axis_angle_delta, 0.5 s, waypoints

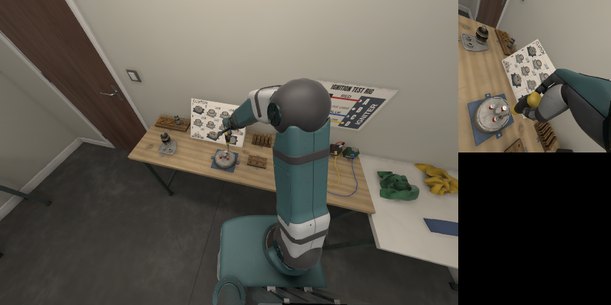R 589 191 304, 4 -1 -100, 94 34 3, 13, tips 15 26 124, 15 67 125, 5 40 64. Base. Head 1 54. Camera 13 174 925, 59 1 -81, 2 -100 0

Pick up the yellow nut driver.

position: 0.0 0.0 -0.5; rotation: -0.49 -0.70 0.53 0.1; gripper: 0.1; thumb: 0.1 1.6 -0.4; index: 0.3 -1.5 -0.4; middle: 0.0 0.1 0.0
base: 0.0 0.0 0.0
head: -0.1 -0.1
